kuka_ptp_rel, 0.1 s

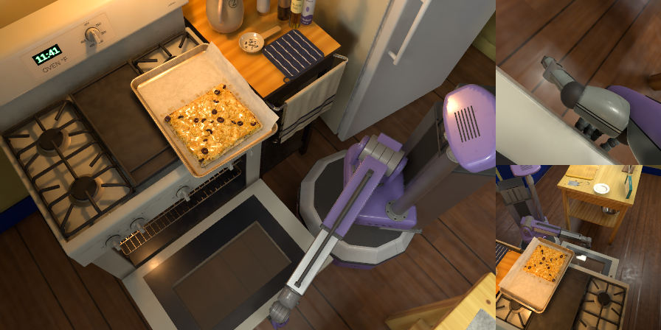R joints -61 71 232 1 -71 -75, 385 561 262, 41 -41 -81, -58 57 -58, 0, tips 103 63 61, 20 42 114, 5 42 112, -13 61 121, -26 48 104. Torso joints 222. Camera 487 746 2111, 4 -42 -91, -99 -11 0

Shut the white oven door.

PTP_REL {A1 0.21, A2 1.70, A3 -9.1, A4 -0.02, A5 -1.21, A6 -0.25}
SET_index({index_x 0.0, index_y -1.1, index_z -0.8})
SET_little({little_x -0.2, little_y -3.4, little_z -2.2})
